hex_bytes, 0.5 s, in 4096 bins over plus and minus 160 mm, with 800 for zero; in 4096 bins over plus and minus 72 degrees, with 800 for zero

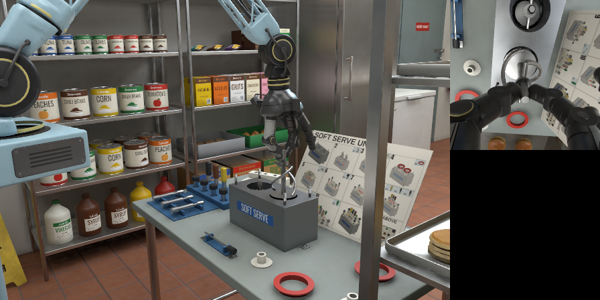R 154 269 1085, 6 100 3, 75 -7 66, 7, tips 0 -17 175, 30 95 176, 0 13 178, -30 95 176. Base. Camera 527, -1 23 97, 100 3 0

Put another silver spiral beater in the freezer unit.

8137BCBCB800800800FFF800800800800800800800800800800800800800800800
